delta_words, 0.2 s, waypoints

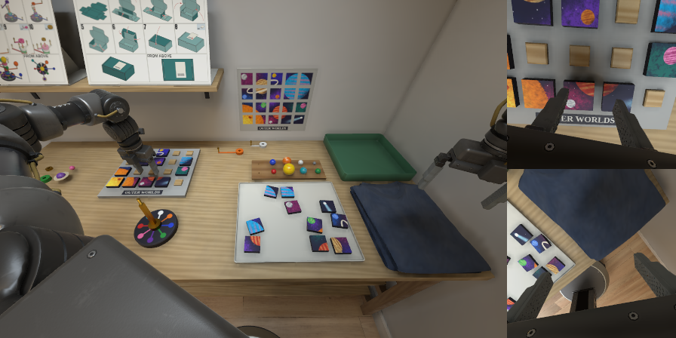R 462 336 279, 0 100 0, 88 0 -48, 110. L -428 526 555, 0 100 8, 99 1 -16, 60. Base. Head 29 43. Camera 606, 0 68 73, 100 0 0

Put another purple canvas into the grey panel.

R up 1 near 1 tipaway 0 L right 59 up 6 near 9 tipaway 2 cw 6 tipright 1
